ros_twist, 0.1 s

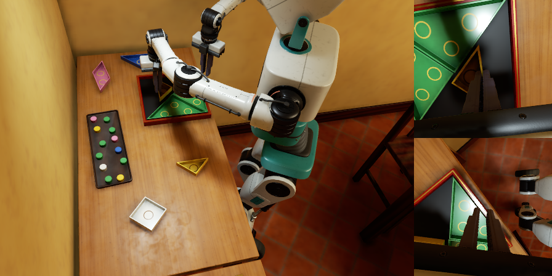R 389 -149 118, 0 0 -100, -97 23 0, 14. L 559 -23 64, 0 0 -100, 86 52 0, 3. Base. Camera 112 950 1096, 13 -61 -79, -95 -31 8

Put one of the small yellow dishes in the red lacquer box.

right_twist: {linear: {x: 0.000, y: 0.000, z: 0.000}, angular: {x: 0.00, y: 0.00, z: 0.00}}
right_gripper: {position: 0.014}
left_twist: {linear: {x: -0.001, y: -0.002, z: -0.017}, angular: {x: 0.00, y: 0.00, z: 0.00}}
left_gripper: {position: 0.000}
cmd_vel: {linear: {x: 0.000, y: 0.000}, angular: {z: 0.00}}
